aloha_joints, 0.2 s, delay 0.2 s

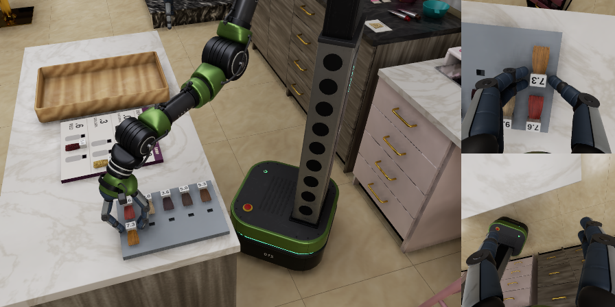R joints 2 39 51 36 -108 65, 663 -178 98, 2 1 -100, 47 -88 0, 126, tips 0 -75 146, 12 74 147, -12 74 147. L joints 75 27 60 11 -47 133, 224 838 33, -24 21 -95, 76 64 -5, 32, tips 0 25 146, 12 -24 146, -12 -23 146. Torso joints 771. Base. Camera -258 1334 845, 29 -69 -67, -92 -38 0
[1.308, 0.472, 1.043, 0.200, -0.829, 2.328, 0.25, 0.000, 0.025, 0.146, 0.012, -0.024, 0.146, -0.012, -0.023, 0.146, 0.036, 0.687, 0.891, 0.632, -1.890, 1.141, 1.00, 0.000, -0.075, 0.146, 0.012, 0.074, 0.147, -0.012, 0.074, 0.147, 0.771, 0.000, 0.000, 0.000]

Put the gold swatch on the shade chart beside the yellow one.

[1.307, 0.472, 1.036, 0.201, -0.823, 2.328, 0.16, 0.000, 0.019, 0.146, 0.012, -0.018, 0.146, -0.012, -0.019, 0.146, 0.035, 0.688, 0.890, 0.631, -1.889, 1.142, 1.00, 0.000, -0.075, 0.146, 0.012, 0.074, 0.147, -0.012, 0.074, 0.147, 0.771, 0.000, 0.000, 0.000]
